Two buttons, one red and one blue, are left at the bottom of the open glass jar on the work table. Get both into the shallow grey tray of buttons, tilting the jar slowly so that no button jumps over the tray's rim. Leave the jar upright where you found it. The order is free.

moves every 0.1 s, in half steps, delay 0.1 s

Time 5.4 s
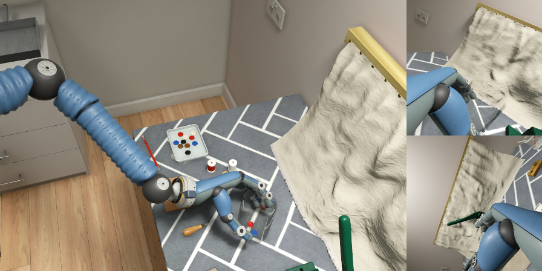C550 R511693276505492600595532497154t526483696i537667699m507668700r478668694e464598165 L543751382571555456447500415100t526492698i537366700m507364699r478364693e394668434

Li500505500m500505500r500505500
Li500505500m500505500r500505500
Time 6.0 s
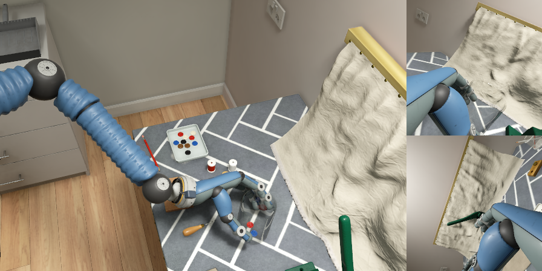C550 R511693276505492600595532497154t526483696i537667699m507668700r478668694e464598165 L543751382571555456447500415096t526493698i537374700m507368700r478373694e394668434

Lt501486500i500505499m500505499
Lt501474500i500511499m500509499
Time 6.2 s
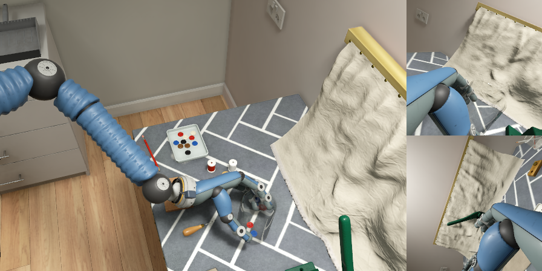C550 R511693276505492600595532497154t526483696i537667699m507668700r478668694e464598165 L543752382571555456447500415093t526491698i537374700m507370699r478375694e394668434

Lt501467498i500517498m500509499r500504500
Lm500509499
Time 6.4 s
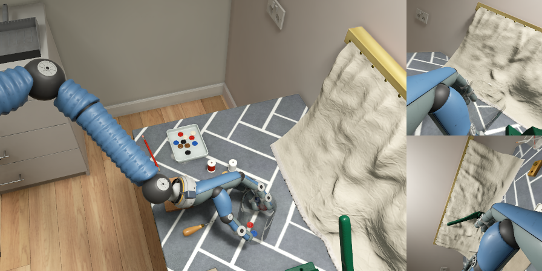C550 R511693276505492600595532497154t526483696i537667699m507668700r478668694e464598165 L543752382571555456447500415090t527488698i537375700m507371699r478375694e394668433

Lt501468497i500519497m500511498r500505499
hold
L497488503
L496472505
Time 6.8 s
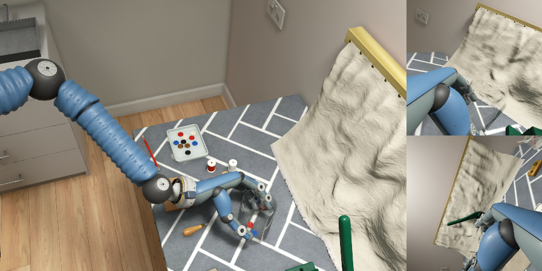C550 R511693276505492600595532497154t526483696i537667699m507668700r478668694e464598165 L543752382571555456447500415090t527489698i537375699m507371699r478375693e394668434

L492452514499502502500
L485428530503504503500
